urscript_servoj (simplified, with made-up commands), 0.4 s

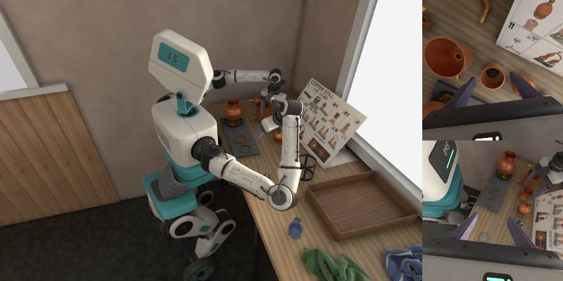R joints 81 73 -33 117 131 -101 -27, 320 -233 227, 10 57 -82, 99 -8 6, 86. L joints 107 -3 -104 42 -67 93 -117, 571 8 75, -1 0 -100, 32 -95 0, 100. Torso joints 198. Base. Camera -289 -911 914, 35 70 -62, 87 -50 -6
right: servoj([1.4187, 1.2803, -0.5710, 2.0355, 2.2809, -1.7697, -0.4668])
right: rq_move(84)
left: servoj([1.8717, -0.0577, -1.8102, 0.7403, -1.1748, 1.6297, -2.0444])
left: rq_move(55)
set_torso([0.198])
set_base([0.000, 0.000, 0.0000])

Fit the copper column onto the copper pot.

left: servoj([1.8462, -0.0402, -1.8182, 0.7826, -1.1893, 1.5938, -2.0252])
